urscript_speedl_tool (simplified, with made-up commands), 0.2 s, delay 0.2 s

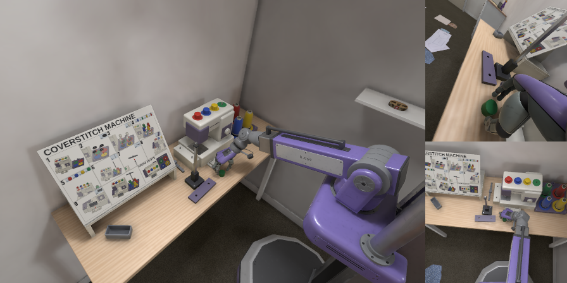R 126 888 775, 0 100 0, -93 0 -36, 44, tips 15 18 122, 24 77 123, 6 77 123, -9 31 78, -18 32 70. Base. Camera 921, 6 66 75, 100 -8 0

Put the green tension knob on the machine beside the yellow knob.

speedl(in_tool([-0.002, 0.000, 0.008, 0.00, 0.00, 0.00]), a=5)
rq_move(193)
set_thumb([0.000, 0.039, 0.000])
set_index([0.000, -0.035, 0.000])
set_middle([0.000, -0.035, 0.000])
set_ring([0.000, 0.000, 0.000])
set_little([0.000, 0.000, 0.000])
set_base([0.000, 0.000, 0.00])
